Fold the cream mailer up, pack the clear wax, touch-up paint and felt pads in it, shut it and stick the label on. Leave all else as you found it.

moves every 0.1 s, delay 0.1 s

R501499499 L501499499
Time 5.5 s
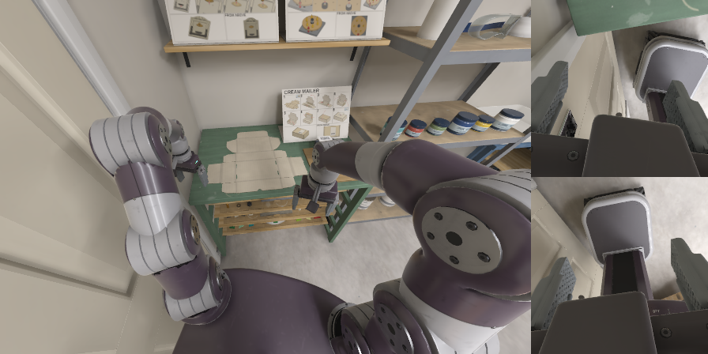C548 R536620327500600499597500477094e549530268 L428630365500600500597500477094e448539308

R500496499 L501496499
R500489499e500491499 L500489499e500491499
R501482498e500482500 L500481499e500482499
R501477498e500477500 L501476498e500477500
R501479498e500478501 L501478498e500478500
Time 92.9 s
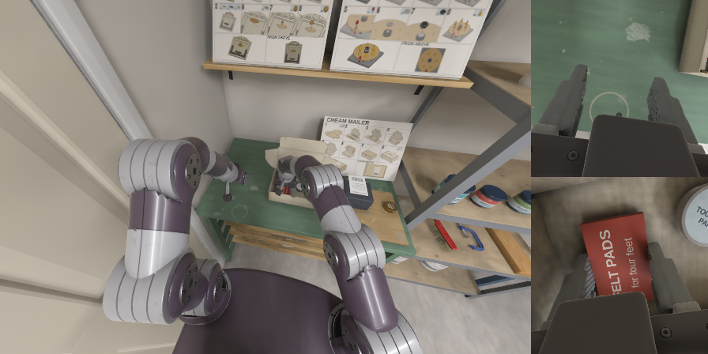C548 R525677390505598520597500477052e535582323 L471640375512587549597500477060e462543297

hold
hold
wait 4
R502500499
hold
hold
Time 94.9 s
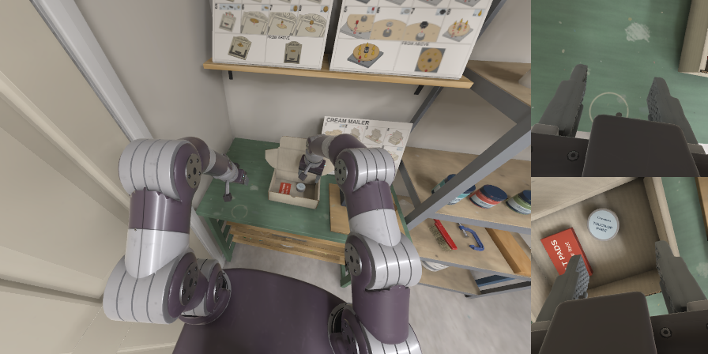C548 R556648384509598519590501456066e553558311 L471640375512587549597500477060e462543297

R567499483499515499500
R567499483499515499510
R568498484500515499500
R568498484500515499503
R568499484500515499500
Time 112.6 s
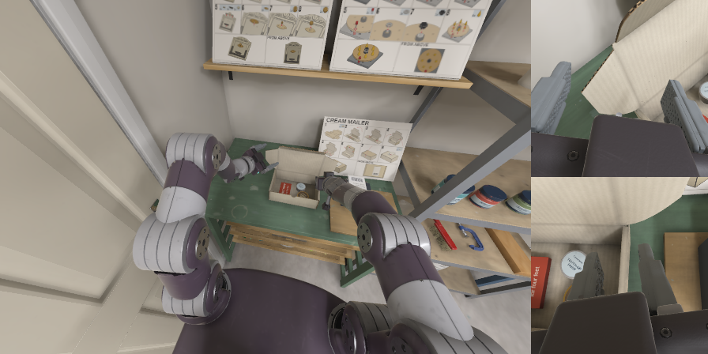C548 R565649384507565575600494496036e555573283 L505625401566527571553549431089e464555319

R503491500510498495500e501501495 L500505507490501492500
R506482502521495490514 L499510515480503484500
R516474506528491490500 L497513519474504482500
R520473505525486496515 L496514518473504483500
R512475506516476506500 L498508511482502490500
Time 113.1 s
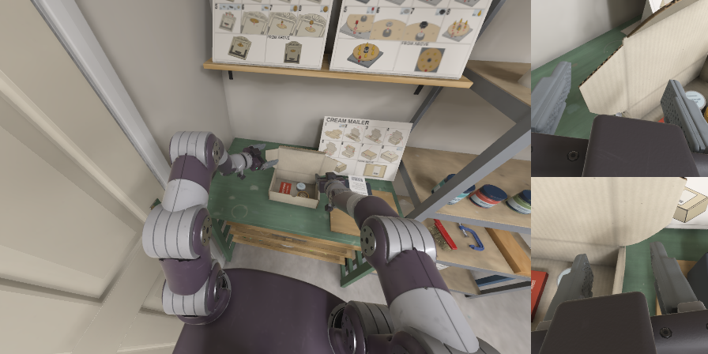C548 R569641386504542591599484503070e559572281 L505629408575532559557515419089e461561330

R513478506508472509516 L499503503493501496500
R513484509500472510500 L500499498499500499500
R511490514495475508500
R507497510495484505500
L500499500
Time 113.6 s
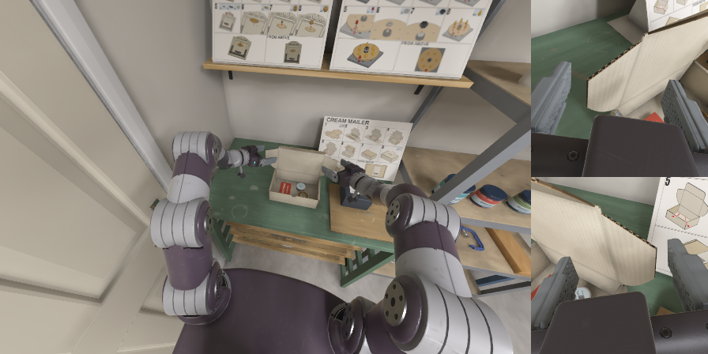C548 R575632392458532585589497545088e575572294 L504631409578533554557502418089e459562331

R500498498
R499497498500500500500
hold
hold
hold
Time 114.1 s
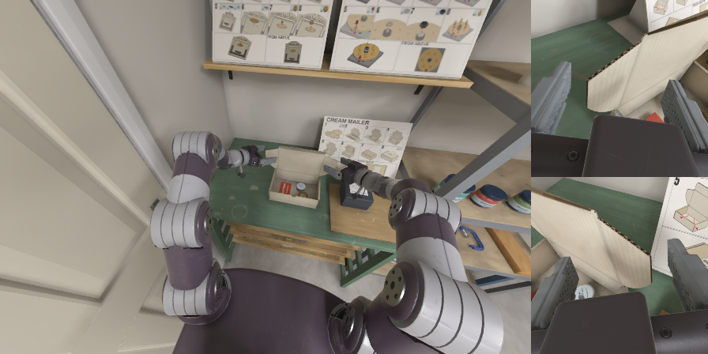C548 R575632392456533583588498547088e575572294 L504631409578533554556502417089e460562331

R492506515 L514505509
R485511529500500499497 L526510518500500500497
R484514530 L527512519500499500500
R488510520500502500497 L520509513501497500497
R492503506501505500500 L510503502501495500500
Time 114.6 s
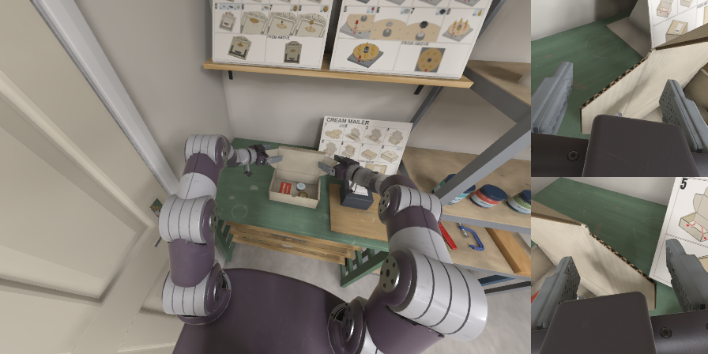C548 R570637403456534583588498548082e573578301 L514635416577533554557501418083e465568335

R495498496501507500497 L502499494500493500497
R498498493501510500500 L499498493500490500500
R499500494500513500497 L499499494500487500497
R500500495500515501500 L499500495500485500500
R498500495500516501497 L500500495500484499497
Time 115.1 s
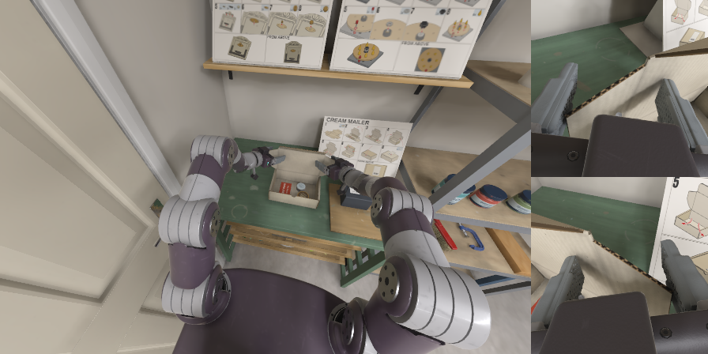C548 R569637402471533590595498531076e567576297 L514636415566533567571502429077e470565330

R498500495500518501500 L500500494500483499500
R497500495500518501497 L501500493500483500497
R496500496500515500500e485502491 L501501494499485500500
R496500497500512500497e488499497 L501501496499488500497
R497500498500510501500e491498499 L501500497500490500500
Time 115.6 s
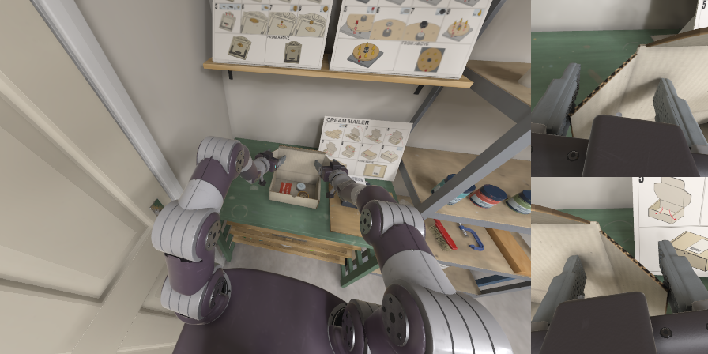C548 R568637400499532595600499502069e559576291 L513636413544533583588501453070e477562324

R497499498501510501497e491496502 L502499497500489499497e507500496
R496499497501514500500 L503499495500486499500
R496499496500517500497 L503499494501483499497
R495500497500514500500 L504499495500486500500
R495499499500511500497 L505499496500490500497
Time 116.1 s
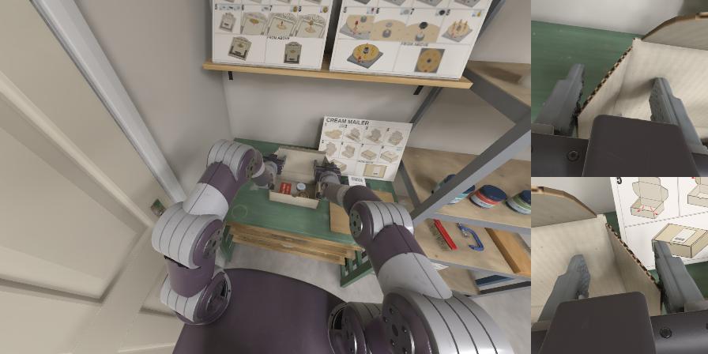C548 R567638398521532592598500478064e552575292 L514637410523532592597500475065e484562320

R497498499500509500500 L503497499500491500500
R500496499500508500497 L500496500500492500497
Re496493507 Le504500498
R500497499500502500497 L500497499501498499497
hold
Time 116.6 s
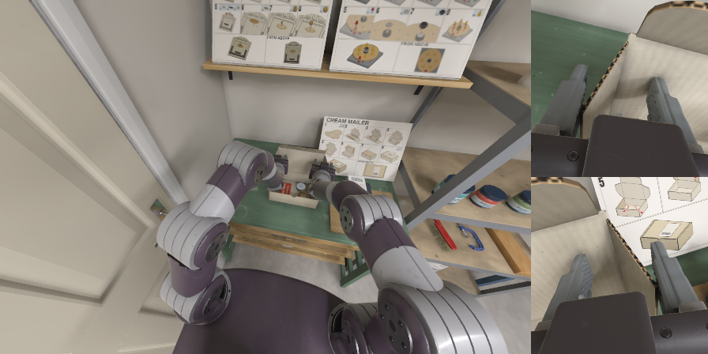C548 R566637398532532589594500466055e550572294 L515636410512533594599500487056e487563319

R499499499501500500497 L500499499500500500497
hold
R500498499500500500497 L500498499500500500497
hold
R500499499500500500497 L500499499500500500497
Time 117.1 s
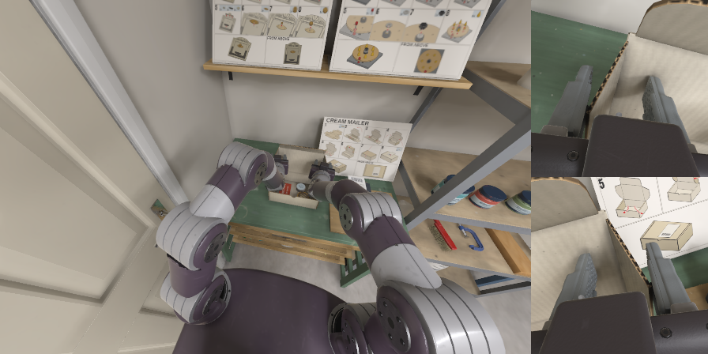C548 R566637398532532589594500466050e550572294 L515636410512532594599500487051e487563319

hold
R499499499500500500497 L500499499500499500497
hold
R500499499500500500497 L500499499500500500497
R500499499
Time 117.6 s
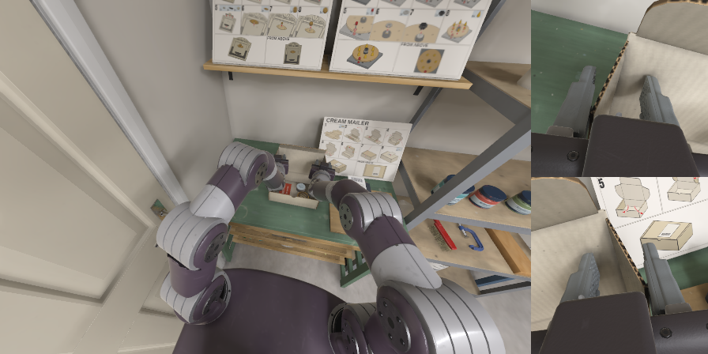C548 R566637398532532589594500466041e550572295 L515636410511533594599500488042e488563319

R500499499500500500497 L500499499501500500497
hold
R499499499500500500497 L500499499500500500497
hold
R499499500500500500497 L500499499500500500497
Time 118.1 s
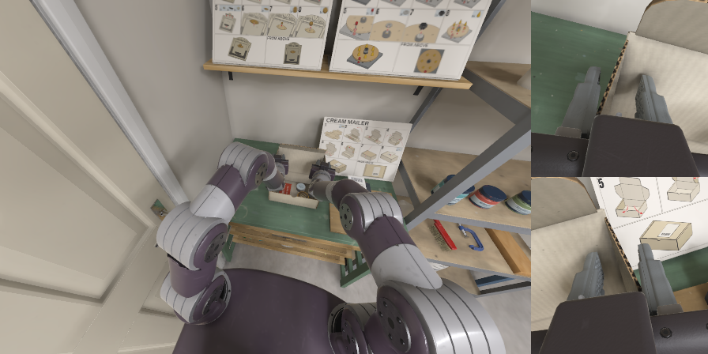C548 R566637398532532589594500466036e550572295 L515636410512532594599500488036e488563319

hold
R500499499501501500497 L500499499500500500497
hold
R500499499500500500497 L499499499500500500497
hold
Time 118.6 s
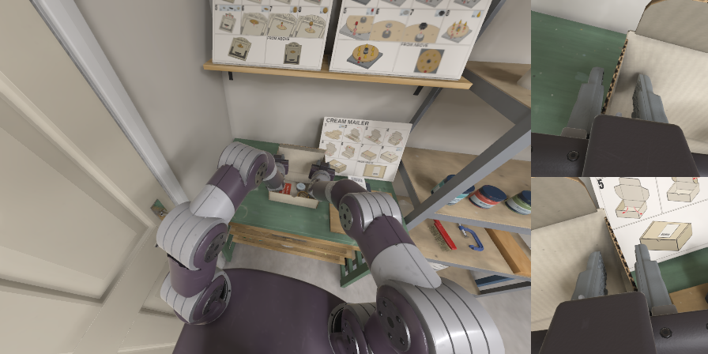C548 R566637398532532589594500466027e550573295 L515636410512532594599500488028e488563319

R499499499500500500497 L500499499500500500497
R499499499
R500499499500500500497 L500499499500500500497
R500499499
R500499499500500500497 L500499499500500500497
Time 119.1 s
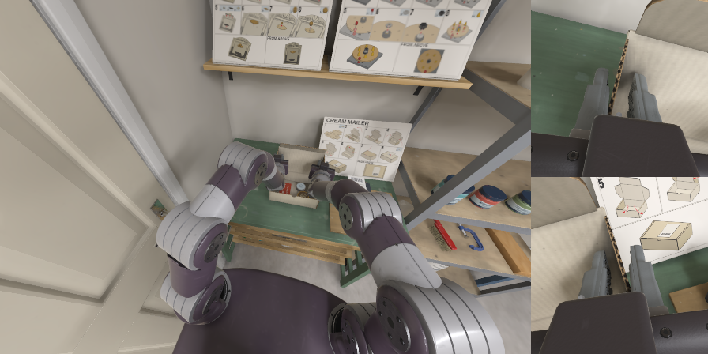C548 R566637398532532589594500466021e550572295 L515636410512533594599500487022e488563319

hold
R499499499500500500497 L500499499500500500497
hold
R499499499500500500497 L500499499501500500497
hold
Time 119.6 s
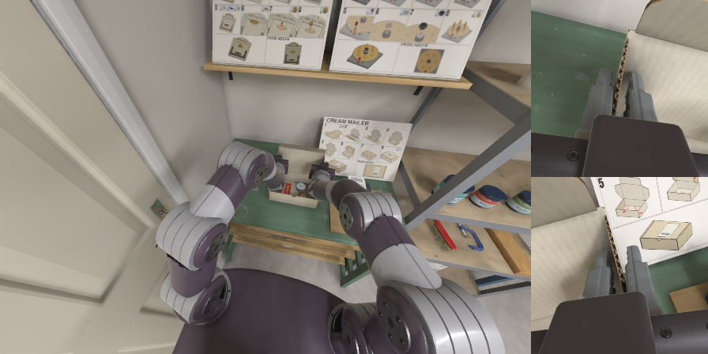C548 R566637398532532589594500466013e550572295 L515636410512533594599500487014e488563319

R500499499501500500497 L500499499500499500497
hold
R500499500500500500497 L500499499500500500497
hold
R500499499 L499499499500500499497
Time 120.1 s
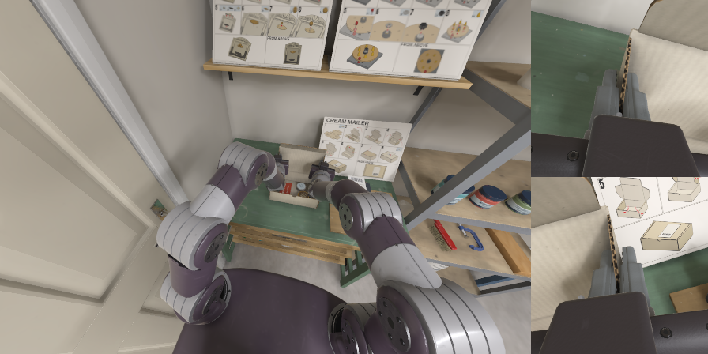C548 R566637398532532589594500466007e550573295 L515636410512532594599500488007e488563319

hold
L499498499
hold
hold
R498503488505500500500 L497503489504500498500
R495508478510499500500 L494508479509501496500
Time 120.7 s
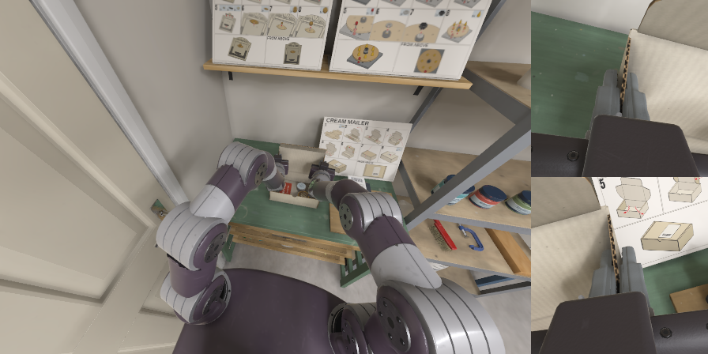C548 R566637396532529590594501467007e550573293 L515637409512530595599500487007e488563318

R494514474511499499500e498514495 L493513474511501495500
R495518476511499499500e498514504 L494518476509501495500
R496523479510498499500e498516513 L495523480508502496500
R496525482510498499500e498520516 L495526483508502497500e508529511
R497529484508498500500e498525514 L495529485506502497500e506518510
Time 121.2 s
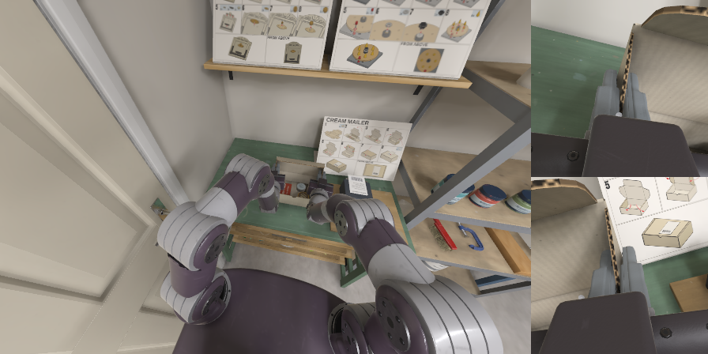C548 R563644386529508595596504471008e549580297 L512643398517507598598496483007e491575322

R498528488505498500500 L496529488503502498500
R499520493502499501500 L497520493501501498500
L499510497
R500503499500500501500
hold
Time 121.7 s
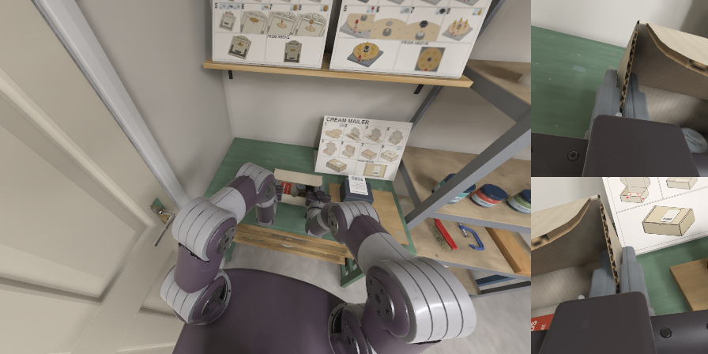C548 R562650382527503596596505473007e548586299 L511649394519501598598496481007e492582324

hold
R500502499499500501517
hold
R500501500
hold
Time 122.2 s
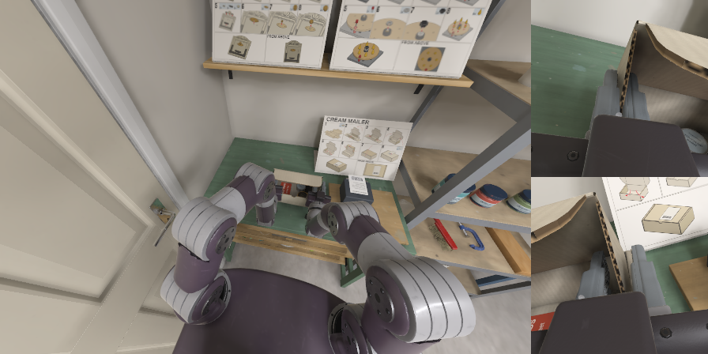C548 R562651382527503596596505473024e548586299 L511649394519501598598495481006e492582324

R499499497
R494498480
R489497462
R487491451
R485485449498499500500
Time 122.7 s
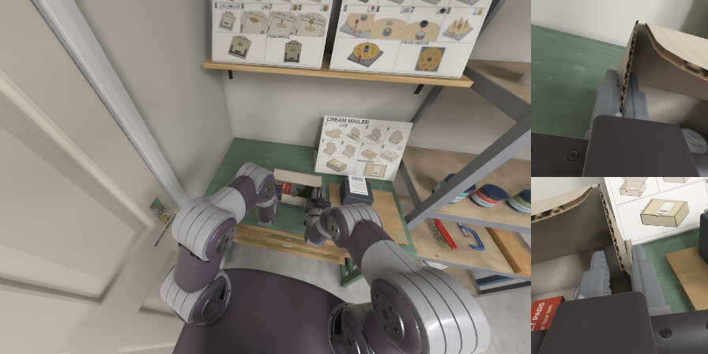C548 R558650368527504596596505473024e545582292 L511649394519501598598495481006e492582324

R481478459489492499500
R478472471481486497505
R478468486477483494500
R478466498476481491505
R479467506477480488500
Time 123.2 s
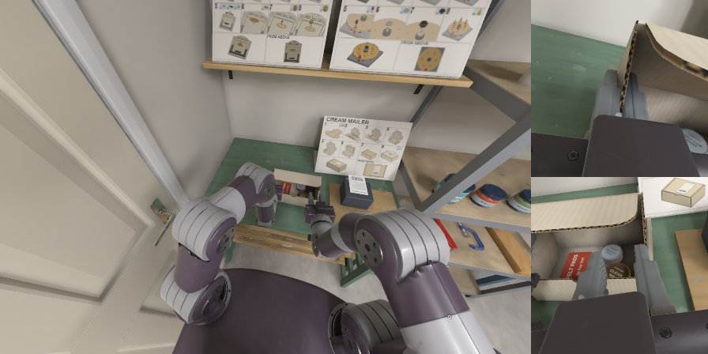C548 R547635355505534594600493497034e548552274 L511649394519502598598495481006e492582324

R480470509479480486505
R481475511481480484500
R482479512482480482504
R482484514483480480500
R483489517484480480504
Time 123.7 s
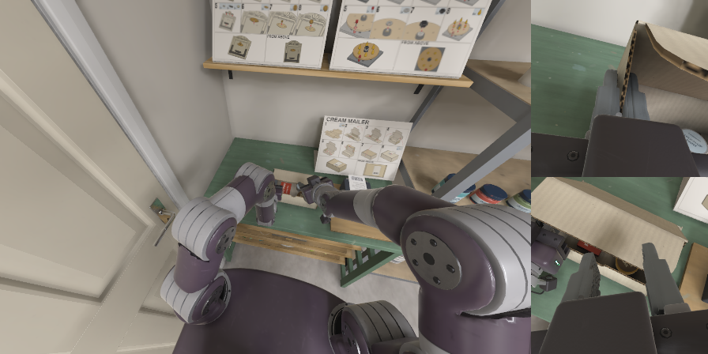C548 R538623361490566575587470538043e550539267 L511649394519502598598495481006e492582324

R481494518485480481500
R480498519485479482504
R480502519485478484500
R481505519486478484504
R484505519490480481500
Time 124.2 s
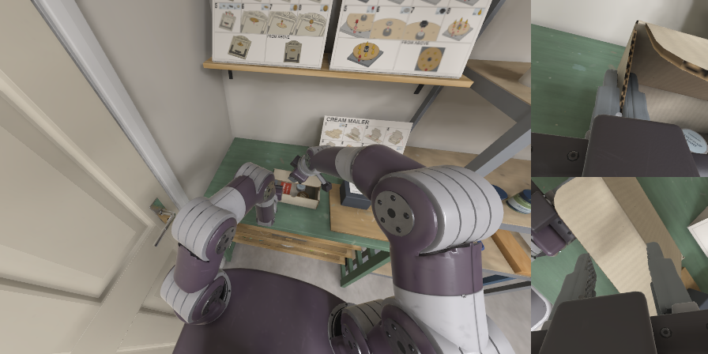C548 R528623371491587549552462577055e545541283 L511649394519502598598495481006e492582323

R486505521496483478505
R484504525502487478500
R483505525505491481496
R487516512505496489500
R493526496 L500503500498500500518
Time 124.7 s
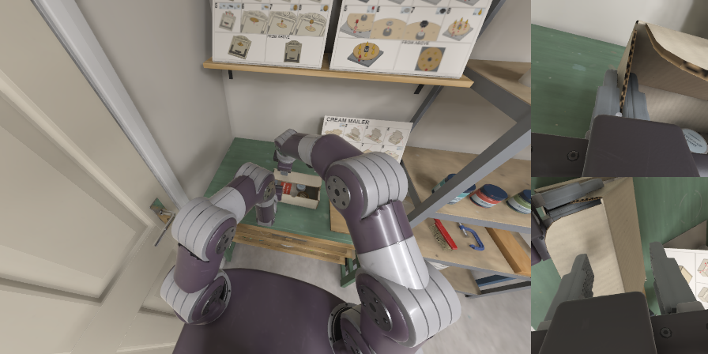C548 R521628382511587548520451585056e536549295 L511649394519502598598495481006e492582323

R498520492501500500500
hold
hold
L499498496
L495497477
